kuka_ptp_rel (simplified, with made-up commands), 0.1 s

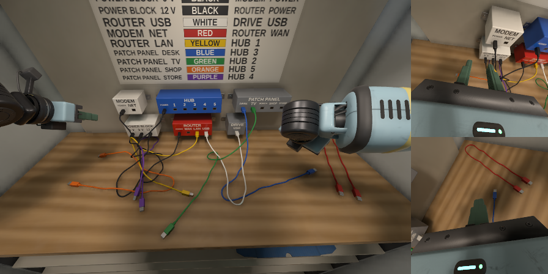R joints 134 44 -114 114 61 -100 122, 540 -325 151, 41 -57 -71, -82 -57 -1, 0. L joints 138 74 -107 113 67 -52 43, 590 381 222, 77 -8 -64, -9 -100 1, 34. Torso joints 429. Base. Head 0 40. Camera 187 0 478, 76 0 -64, 0 -100 0

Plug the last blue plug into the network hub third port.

R: PTP_REL {A1 -1.60, A2 0.61, A3 -1.47, A4 -0.58, A5 -0.48, A6 0.31, A7 3.12}
L: PTP_REL {A1 0.33, A2 0.01, A3 0.20, A4 0.04, A5 0.22, A6 -0.28, A7 -0.12}
L: GRIP(34.4)
SET_torso({t1 -1.7})
